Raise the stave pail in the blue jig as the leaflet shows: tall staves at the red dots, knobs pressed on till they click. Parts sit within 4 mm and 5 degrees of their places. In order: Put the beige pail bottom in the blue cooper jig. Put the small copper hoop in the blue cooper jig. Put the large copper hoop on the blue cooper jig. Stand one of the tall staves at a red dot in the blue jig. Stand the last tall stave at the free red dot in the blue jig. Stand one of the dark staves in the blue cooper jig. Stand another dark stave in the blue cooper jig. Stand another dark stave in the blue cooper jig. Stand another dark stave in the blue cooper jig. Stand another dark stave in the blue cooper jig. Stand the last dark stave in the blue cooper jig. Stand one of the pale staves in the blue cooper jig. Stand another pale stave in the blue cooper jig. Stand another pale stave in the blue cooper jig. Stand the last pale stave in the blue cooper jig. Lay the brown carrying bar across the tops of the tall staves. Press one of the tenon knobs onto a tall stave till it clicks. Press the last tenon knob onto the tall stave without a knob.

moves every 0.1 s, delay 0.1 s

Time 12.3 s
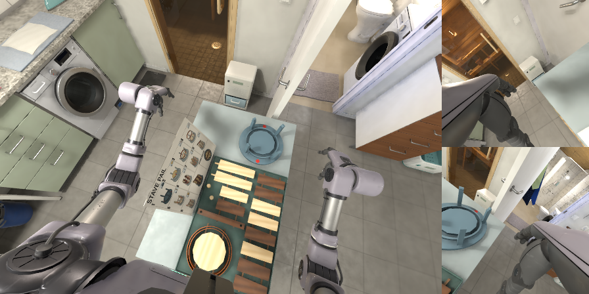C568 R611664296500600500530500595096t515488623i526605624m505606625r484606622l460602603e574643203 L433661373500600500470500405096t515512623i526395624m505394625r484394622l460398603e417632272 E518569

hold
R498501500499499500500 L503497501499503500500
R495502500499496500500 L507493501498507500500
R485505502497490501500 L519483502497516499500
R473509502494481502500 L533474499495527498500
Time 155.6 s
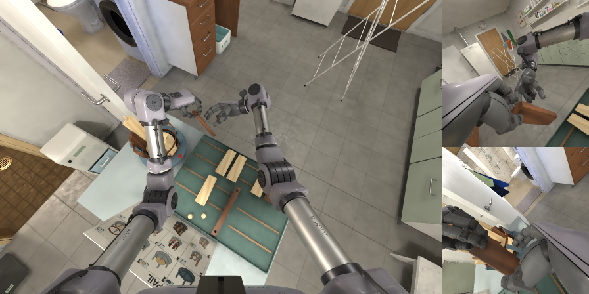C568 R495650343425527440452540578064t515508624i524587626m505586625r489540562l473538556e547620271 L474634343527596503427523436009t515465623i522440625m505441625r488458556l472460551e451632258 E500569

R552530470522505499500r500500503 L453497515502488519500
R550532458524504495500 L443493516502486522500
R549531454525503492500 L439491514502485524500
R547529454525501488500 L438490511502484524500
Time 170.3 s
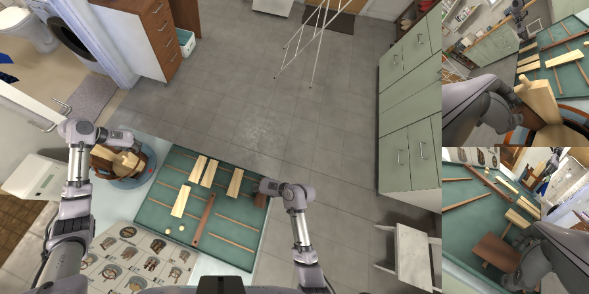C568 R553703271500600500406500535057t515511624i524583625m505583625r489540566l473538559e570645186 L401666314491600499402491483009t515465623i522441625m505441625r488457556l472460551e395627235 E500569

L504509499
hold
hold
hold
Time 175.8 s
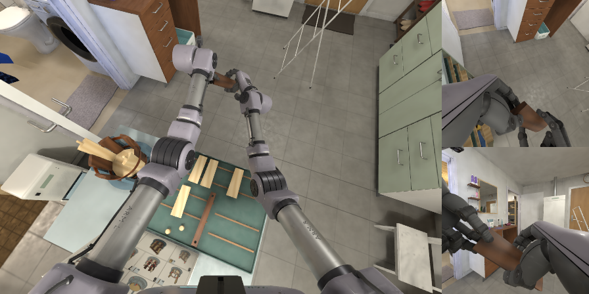C568 R509642390437565541512455589043t515517624i523575625m505575625r488543556l472540551e537621267 L495632386576561521564435459009t515466623i521442625m505442625r489460563l473462557e470595283 E500569

Lt503478492r500500497l500500498 B485500521
Lt503480492i499511496m500511495r500500497l500500498 B474500536
Lt503482493i499509496m500510495l500500498 B464500550
Lt502484494i499508497m500509496r500499497l500499498 B456499560
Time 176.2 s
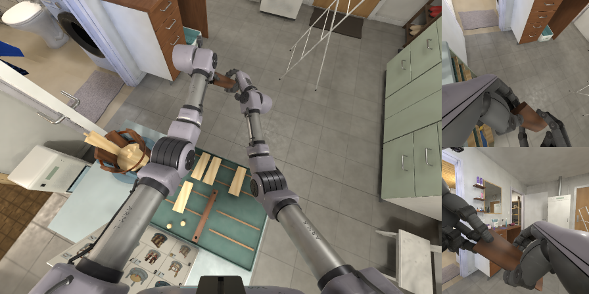C568 R509642390437565541512455589043t515517624i523575625m505575625r488543556l472540551e536621266 L495632386576562521564435459009t515466624i521442625m505442625r489460559l473462555e468595280 E500569

L500500500500500499500t502485495l500499498 B450498569
Ll500499498 B447498574
Lt502484494r500499499l500499498 B446498576
B447498575
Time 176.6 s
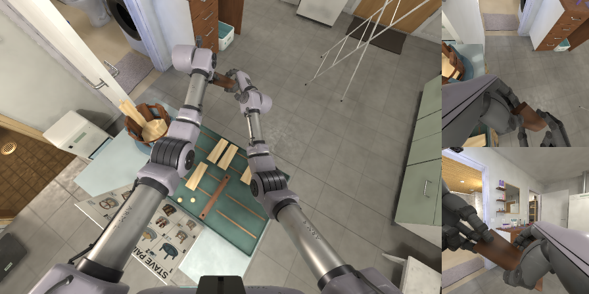C568 R509642390437565541512456589043t515517624i523575625m505575625r488543556l472540551e535621266 L494632386577561521563434459010t515467624i521442625m505442625r488459557l473461552e467595280 E500569

B450498570
Lt503481494i499509497m500510496r500499499l500499499 B457498560
Lt503480493 B465499549
Lm500510495 B475500535
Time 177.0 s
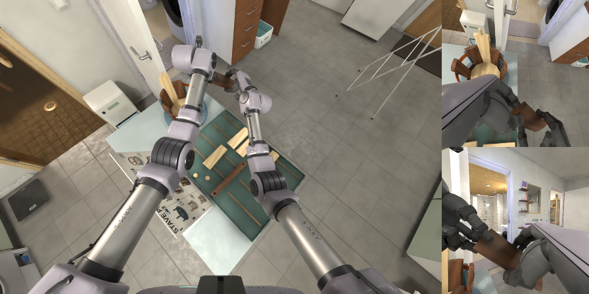C568 R508643390437565541512456589043t515517624i523575625m505575625r488543556l472540551e536621266 L494632386577561521563434459009t515467624i521442625m505442625r488457556l472460551e469595281 E500569

Lt503481493m500510495 B486500519
Rt500513498i500493499 Lt502483495m500509496
hold
Lt502484495i499508497
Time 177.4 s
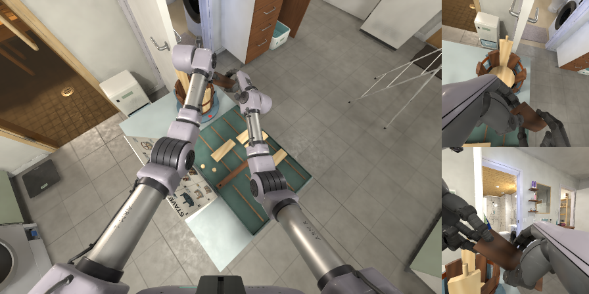C568 R509642390437565541512456589043t515517624i523575625m505575625r488543556l472540551e537621268 L495632386577561521563434459010t515467624i521442625m505442625r488457555l472460550e470595284 E500569

Lt502485495i499507498m500508497
hold
Lt502487496i500506498m500507497
hold
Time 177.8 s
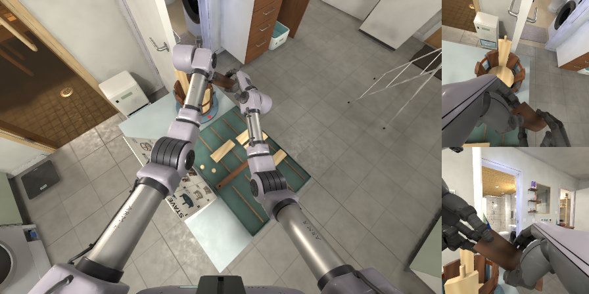C568 R509642390437565541512456589043t515517624i523575625m505575625r488543556l472540551e537621267 L495632386577561521563434459010t515467624i521442625m505442625r488457555l472460550e470595283 E500569

Lt502488497
hold
Lt502489496i500505498m500506497
Rt500510499i500495500m500495499
R500498500t500504500i500498500m500498500 L500498500
R500496500t500499500i500500499m500501500 L500496500t502486496i500506498m500507497
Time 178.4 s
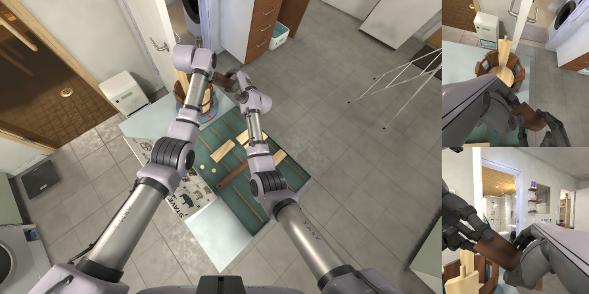C568 R509642390437565541512456589044t515517624i523576626m505575626r488543556l472540551e537621267 L495632386577561521563434459010t515467624i521442625m505442625r488457555l472460550e470595283 E500569

Ri500501500 Lt502481494i499509497m500509496
Rt500499500i500501500m500501500 Lt502480493m500510496
Ri500501500m500501500 Lt502480493i499510496
R501499500t500497500i500502500m500503500 Lt502481494
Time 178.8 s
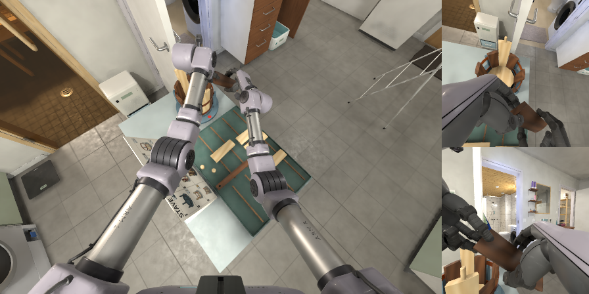C568 R509641390437565541512456589047t515515624i523577625m505577626r488543556l472540551e537621267 L495631386577561521563434459009t515467624i521442625m505442625r488457555l472460550e470595284 E500569

R505495497t500494500i501506500m500507500r500499502l500499502 Lt502482494i499509497m500509496
R510491494t500492500i501508500m500509500r500498506l501498505 L499499500t502483494
R515490490499499498500r500497507l501497506 L495496501502501502500t502485495i499508498m500508497
R518493487499498496500t500497500r500498506l500499505 L489491504505503505500t502486496i499507498m500507497
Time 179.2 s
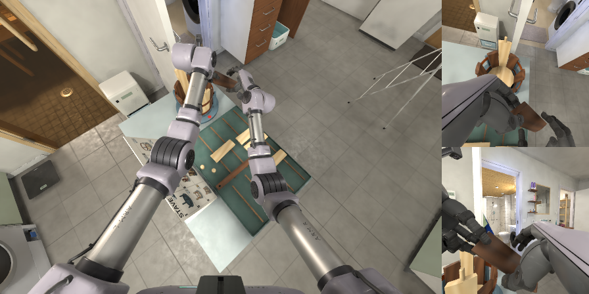C568 R512638387437566541511456589062t515508624i524585625m505585626r489541561l473538555e538623265 L494630386576562521564435458010t515467624i521442625m505442625r488457555l472460550e470595283 E500569

R518509485498496491500r500499505l500500504 L476479507511507512500t501487496
R516529484496494485500i500501500r500500503 L464468509515512519500t501488496i500506497m500506497
R514542483495491481500 L460465507516516525500t501489497i500506498
R514548482495490479500 L462466505515519528500t501490497i500505498m500505498
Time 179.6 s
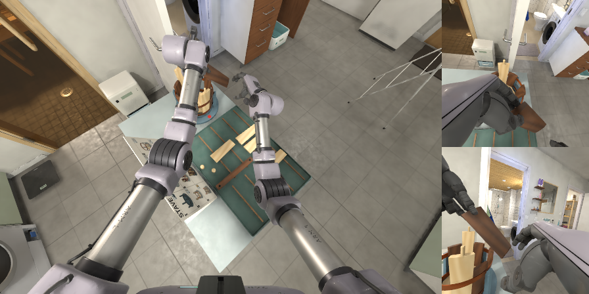C568 R520648380448579533496459591064t515507624i524586625m505586626r489540565l473538559e542627262 L480620389562575523568462438010t515467624i521442625m505443625r488457555l472460550e467597283 E500569

R516549480495489479500 L470474502511521529500t501487496i500506498m500506497
R517548478494488480500 L477482500508522529500
R518545476494486481500 L483491499505523529500
R519543475494486481500 L488501498502523528500
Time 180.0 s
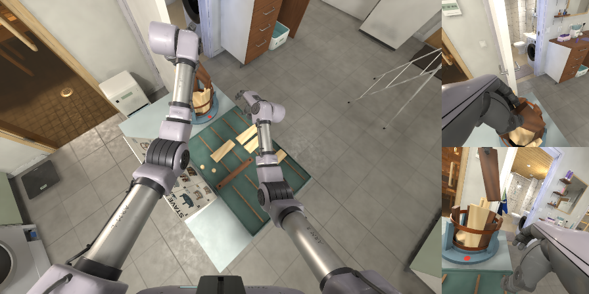C568 R527669371469593519469471591064t515507624i524586625m505586626r489540566l473538559e545630260 L468612390533593518553498415010t515467624i521442625m505443625r488457555l472460550e466597284 E500569

R520543473493485481500 L493518495499523528500
R520540472493485483500 L495534491498521526500t501486496i500507498
R521537471493484484500 L497546489498515519500
R520533472493485486500 L497549488499509512500
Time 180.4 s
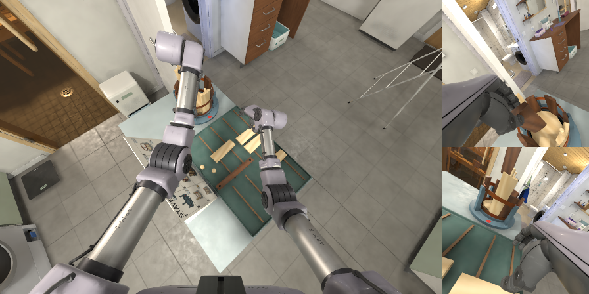C568 R537686358491599505445490583064t515507624i524586625m505586626r489540566l473538559e548632258 L465624386503599511525510404010t515467624i521442625m505442625r488457555l472460550e468603280 E500569

R514523481495489490500 L498546491500504506500t501487496
R508512490498494495500 L500541496500501502500
R503504496499498498500 L501538498499500500500t500488497i500506498m500506498
L501536497498500499500
